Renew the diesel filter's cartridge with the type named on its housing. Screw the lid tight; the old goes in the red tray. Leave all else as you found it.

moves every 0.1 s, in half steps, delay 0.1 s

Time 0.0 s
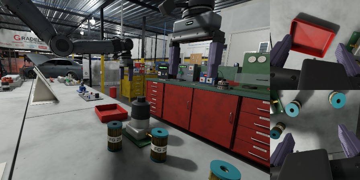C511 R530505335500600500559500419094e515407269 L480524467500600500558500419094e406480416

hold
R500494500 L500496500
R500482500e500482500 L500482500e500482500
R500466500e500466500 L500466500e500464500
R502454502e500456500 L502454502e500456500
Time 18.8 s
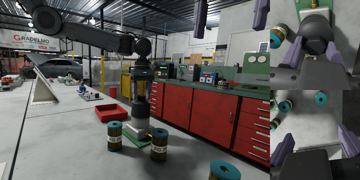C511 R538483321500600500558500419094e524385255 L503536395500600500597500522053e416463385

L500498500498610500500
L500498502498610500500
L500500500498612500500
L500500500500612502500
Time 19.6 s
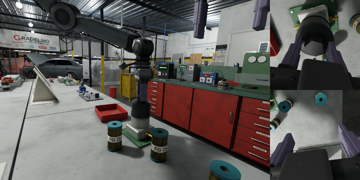C511 R538483321500600500558500419094e524385255 L503536395500600500509500400053e425453397

L502500500500612500500
L500500502500610500500
L500500500500610502500
L500500500500610502500
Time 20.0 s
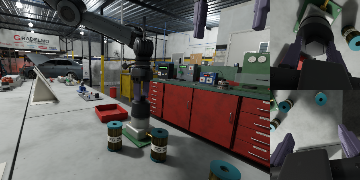C511 R538483321500600500558500419094e524385255 L503536395501600500431500427053e429447400

L500498498500612500500
L500498500500612500500
L500500500500612500500
L502500500498612500500
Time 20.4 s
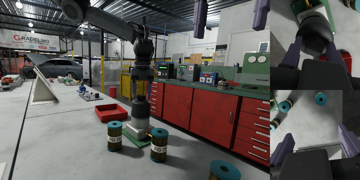C511 R538483321500600500558500419094e524385255 L502536395500600501400500504053e433442402

L500500500500612500500
L500500500500612500500
L500500500500612500500
L500500500500612500500
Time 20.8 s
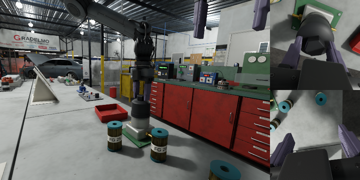C511 R538483321500600500558500419094e524385255 L503536395500600500437500578053e435438402

L500498500500602500460
L500500500500564500460
L500500500500522500460
hold
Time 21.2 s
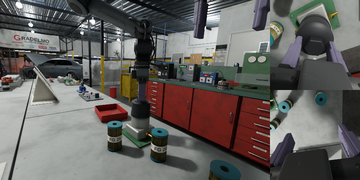C511 R539483321500600500558500419094e524385255 L503536395500600500502500600053e437435402

L500500500500500500460
L500500500500500500490
L500500500500500500490
L500500500500498500490
hold
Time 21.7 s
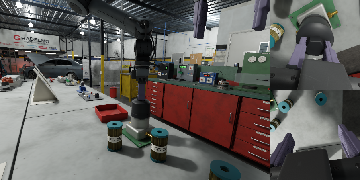C511 R538483321500600500558500419094e524385255 L503536395500600500504500600036e437435402

L500500500500500500500
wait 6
L500500500500452500500
L500500500500406500500
L500500500500390500500
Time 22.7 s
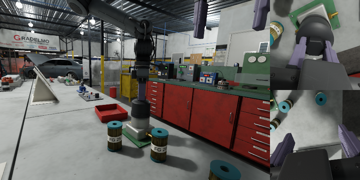C511 R538483321500600500558500419094e524385255 L503536395500600500489500599036e437435402

L500500500500388500500
L500500500500388500500
L500500500500388500500
L500500500500388500500
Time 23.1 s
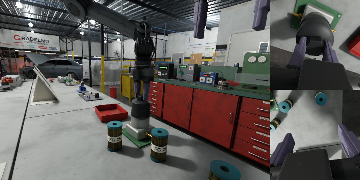C511 R538483321500600500558500419094e524385255 L503536395500600500418500558036e435439402

L500500500500388500500
L500500500500388500500
L500500500500388498500
L500500500500388498500
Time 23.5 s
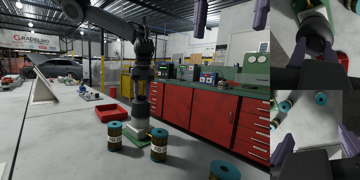C511 R538483321500600500558500419094e524385255 L503536395500600500403500476036e432442401

L500500500500388498500
L500500500500388498500
L500500500500388498500
L500500500500388500500
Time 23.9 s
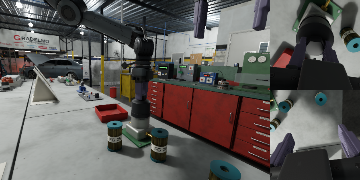C511 R539483321500600500558500419094e524385255 L503536395500600500454500411035e429448400

L500500500500390500500
L500500500500390498500
L500500500500388498500
L500500500500388498500
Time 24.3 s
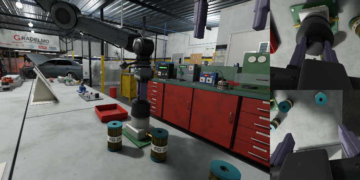C511 R539483321500600500558500419094e524385255 L503536395500600500536500407035e424454396

L500500500500388498500
L500500500500388498500
L500500500500388500500e481520473
L500500500500388500500
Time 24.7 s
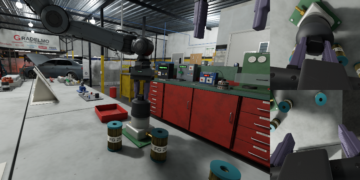C511 R538483321500600500558500419094e524385255 L503536395500600500594500466035e418461389

L500500500500390498500
L500498500500390498500
L500498500500388498500
L500496500500388498500
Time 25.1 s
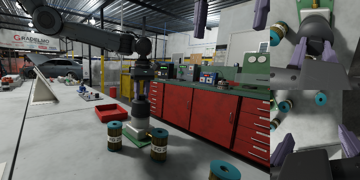C511 R539483321500600500558500419094e524385255 L503536395500600500587500549035e415464383

L500494500500390498500
L500492500500390498500e500502486
L500492500500396498500e499502494
L500492500500434498500e500502498
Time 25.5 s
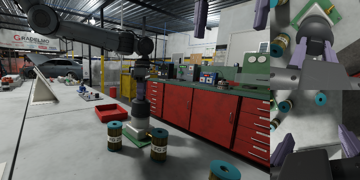C511 R539483321500600500558500419094e524385255 L503536395499600500521500598035e415465379

hold
hold
L500492500
hold
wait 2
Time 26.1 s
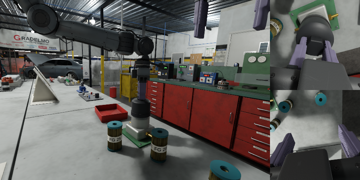C511 R539483321500600500558500419094e524385255 L503536395500600500491500600035e415465379

hold
L500496500500502500518
L500500500
hold
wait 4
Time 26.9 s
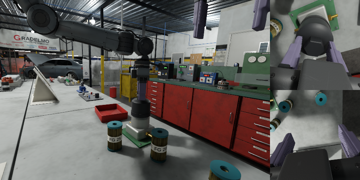C511 R538483321500600500558500419094e524385255 L502536395500600500492500600053e415465379

hold
hold
L502500500500546500500
L502500500500594500500e499500504
L500500502500608500500
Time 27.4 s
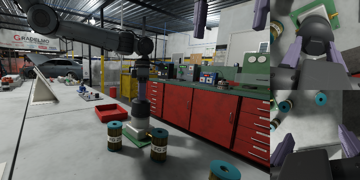C511 R538483321500600500558500419094e524385255 L503536395500600500506500600053e415464379

L500500498500610500500
L498500502500610500500
L500500500498608500500
L500500500498610500500
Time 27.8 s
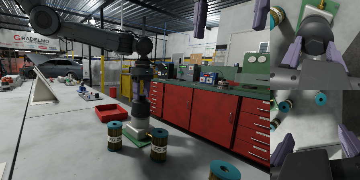C511 R538483321500600500558500419094e524385255 L503536395500600501578500562053e415464382

L502498500500610500500e513486528
L498500500500608500500
L500500502498600500460
L500500500498562500460
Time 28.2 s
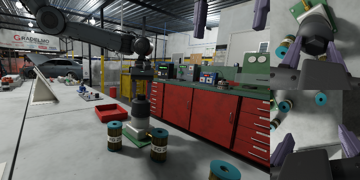C511 R539483321500600500558500419094e524385255 L503536395500600501599500483053e417462388

L500498500498522500460
hold
L500500500500498500460
L500500502502498500490
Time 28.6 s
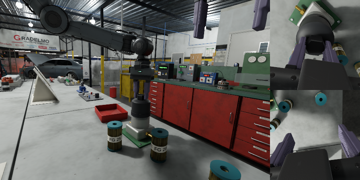C511 R538483321500600500558500419094e524385255 L503536395500600500590500456035e418460389

L500500502502498500490
L500500502500500500490
hold
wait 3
L500500502502452500500
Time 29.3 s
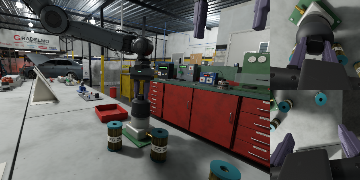C511 R538483321500600500558500419094e524385255 L503536395500600500590500457035e418461389

L500500502502406500500
L500500500500390500500
L500500500500390500500
L500498500502392500500
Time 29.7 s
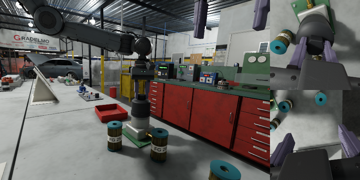C511 R539483321500600500558500419094e524385255 L503536395500600499598500522035e416463385

L500498500502392500500
L500496500500392500500
L500496500500390500500e500500488
L498494500500390502500
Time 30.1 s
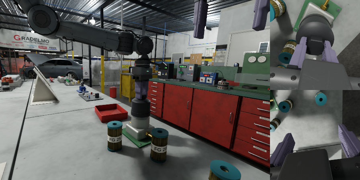C511 R539483321500600500558500419094e524385255 L503535395500600499549500587035e415465380

L500494502500400500500e501500496
L500496498500438500500
L500498500502478500500
hold
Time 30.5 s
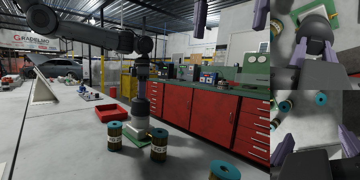C511 R538483321500600500558500419094e524385255 L502534395500600500492500600035e415465379

hold
R485514508502496498500 L500484502500510500500
R471530519503492495500 L500468502500522500500
R454548530503488495500 L498454502500546500500
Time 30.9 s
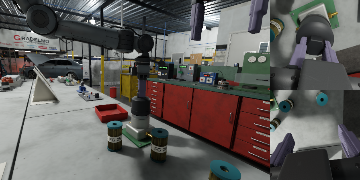C511 R536485322501600501560500420094e524385256 L503532395500600500497500600035e414465379

R443562537505484493497 L498448500500568502500
R438568540507484493500 L492448501500576502500
R436566541509484492495e504534540 L480454503498578500500
R436564541509482492500 L452472506498578500500
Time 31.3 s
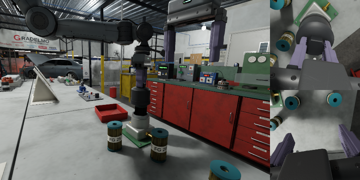C511 R524498330505600505569500427090e525392262 L502521395500600501546499589035e413466380

R436566541507482493500 L424488508500576500500
R434566541507484493500 L403504512500576502500e418532479
R436566541509484494500 L397518512500576502500
R436566541509482494500 L407542511500576500500
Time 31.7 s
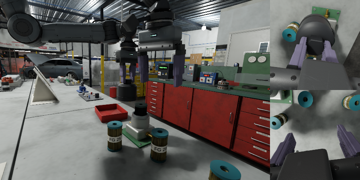C511 R510513340510599512578500437089e526401273 L484519397500600500588500548035e400473377

R435566539509482494496 L418566509500576502500
R436566541509484494500e484550553 L431580509500576502500
R436566541509484494495 L438588508498574500500
R436564543509482494500 L444594507498566500500
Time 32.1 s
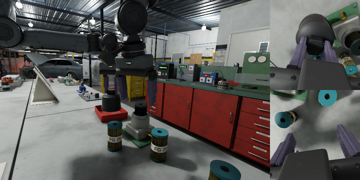C511 R496528349512597519585500448089e523413284 L467534399500600500600500492035e384477374

R436564541509482494500 L456596505500554500500
R436564541509482494500e466570530 L474594502500532500500
R438562540510484496500 L490586502500512500500
R450552530508488497500 L498560500e508492535
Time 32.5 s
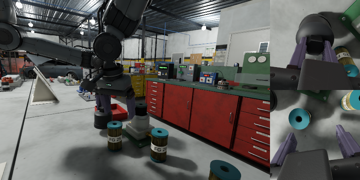C511 R481542358512595528591500460084e516427293 L459555400499600500591501459035e376478383

R465536522506490497500 L502530502500500498540
R482518513504494499497 L502508502500500498540
R494506503502498500497 L500502498500500500540
R500500498500500500497 L500502498500500500540
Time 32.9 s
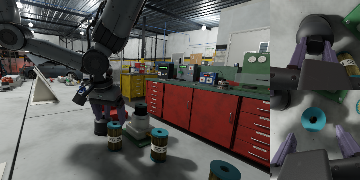C511 R475549362512594532594500465084e511434298 L459561400500600500591500459036e377476388

L500500500500500500539
hold
hold
hold
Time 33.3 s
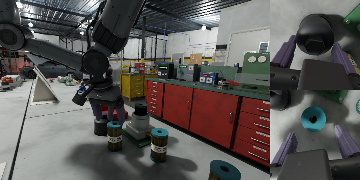C511 R474549362512594532594500465081e511434298 L459562400500600500591500459077e377476388

hold
hold
R504508512 L502478500
R508516523 L506456501
R509526529 L526440508500510500500
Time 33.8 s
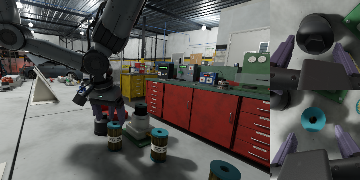C511 R475549363512594532594500465081e510435299 L459560400500600500591500459082e376477387

R511536529 L547432517500522500500
R512538526 L571436525500530500500
R507536521 L581448526500536502500
R506530515e482526501 L588456518500540502500
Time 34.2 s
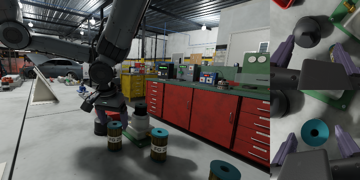C511 R477557369512594531594500465081e506439303 L468546403500600500584500446082e385476385

R504522510502500500460e487524492 L590462506500540500500
R502512502500500500460 L590474482500540500500
R500502500500500500460 L589488461500540500500
L582504453500536500500
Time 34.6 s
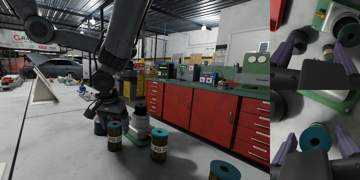C511 R478562371512594532594500465081e503443303 L488538404500600500564500423082e405469390

L567518453500530498500
R500500500500500500460 L542538471500520498500
R500500500500500500490 L517552489
R500500500500500500490 L504546497
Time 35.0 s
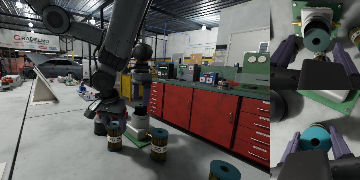C511 R478562371512594532594500465058e503443303 L502542395500600500545500411082e420458392

R500500500500500500490 L500532498500500500460
L500518500500500500460
L500506502500500498460
hold
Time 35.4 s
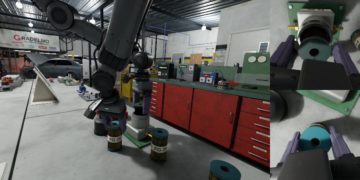C511 R478562371512594532594500465058e503443303 L503550395499600500544500410082e424455391

L498500500500500500460
L500500500500500500460
L500500500500500500490
L500500500500500500490
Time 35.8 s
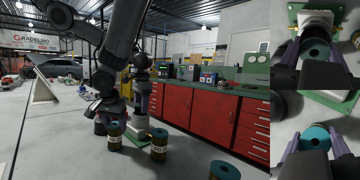C511 R478562371512594532594500465057e503443303 L503550395500600500544500410057e424456391

L500500500500500500490
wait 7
L500482498
R500496500 L500458498e487508506
R500478500 L500436500e485510505
R500454500 L500418500
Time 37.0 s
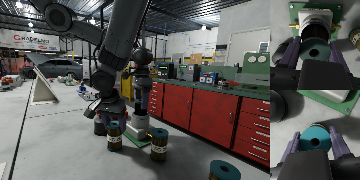C511 R478561371512594532594500465057e503443303 L503544395501600501544500410057e422457392

R500426500 L498410502
R500406500e538454486 L493416509498498502500
R502398502e537448490 L470446537498492502500
R505400505e531450491 L446480569500484502500
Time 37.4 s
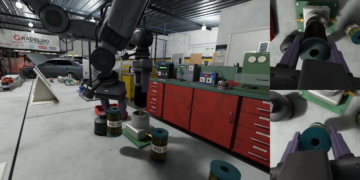C511 R478544371512594532594500465058e509436300 L502525396501600500545499411057e418461389

R520414523500502502500e522456500 L430506584500482502500
R543434544500506500500e512464514 L433514586500484500500
R560464561498508500500e500476528 L435522585500486500500
R568488570498508500500e490486538 L434530583500488502500
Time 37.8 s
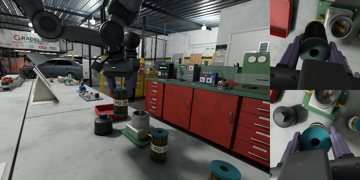C511 R484527377513594532593500463058e515426300 L487527414501600500556499417057e409466390

R573498573500508500500e484494541 L436536581500490502500
R572498571502510500500e482496541 L438538581502490500500
R558498558502508500500 L436538581502492500500
R541498542 L436538581500492500500
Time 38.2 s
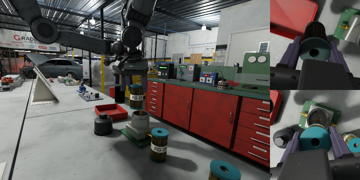C511 R500526393514594530590500456057e512424308 L473535433500600500563500422057e400469398

R522500521500502498500 L436538579500490500500
R507500507 L437536577500492500500
L449530563500494500500
L467520546500496500500
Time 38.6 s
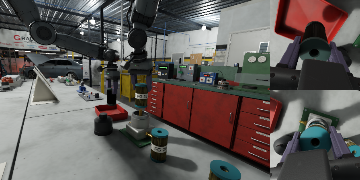C511 R504526397515594530589500455057e509424312 L459543450499600500567500426057e391468407

L483510523
hold
hold
hold
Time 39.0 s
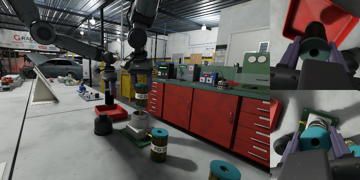C511 R504526397516594530589500455057e509424312 L456545454500600500568500427057e389467411

R500508500 L500520500500498500500
R500518500 L502544500
R500528500 L500564500
R502534500 L500568500
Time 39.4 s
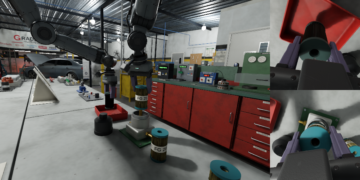C511 R504529397515594530589500455057e509425313 L456552454499600500569500427057e389466412

R500550500 L500550500
R500566500e472532515 L500526502
R500570502e466534518 L502508502
R502564502e466534516 L500502500
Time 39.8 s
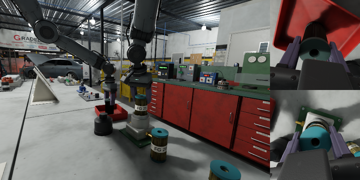C511 R504541397515594530589500455057e504431315 L456561454500600500569500427057e392464414

R502544500
R502522500500500500525 L500502500500500500525
R502508500
hold
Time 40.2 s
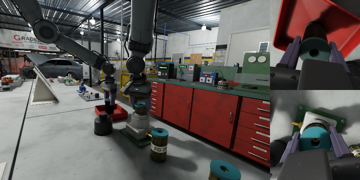C511 R504549397515594530589500455057e499437317 L456561454500600500569500427057e391464414

hold
hold
hold
hold
